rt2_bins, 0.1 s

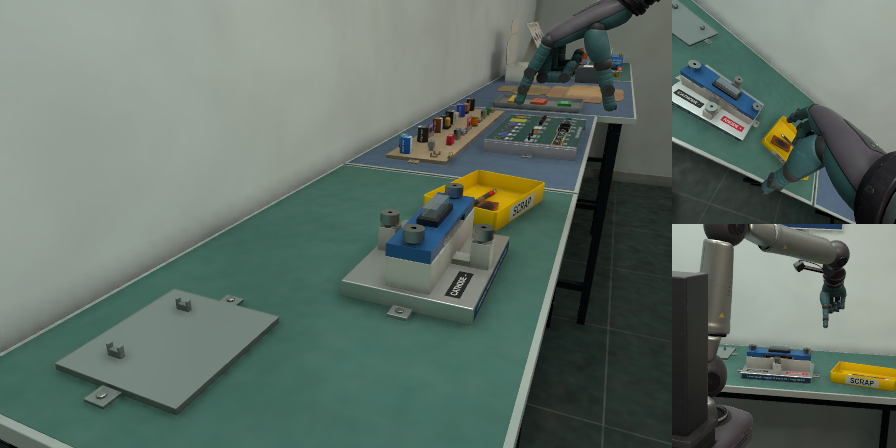R 485 -206 226, 0 0 -100, 98 18 0, 72, tips 15 -12 123, 15 105 123, 6 44 74, -10 40 66, -21 39 59. Camera 269 613 346, 56 -75 -36, -80 -60 0

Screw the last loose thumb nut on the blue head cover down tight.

0 127 128 128 128 128 129 64 128 128 128 128 128 128 128 128 128 128 128 128 128 128 128
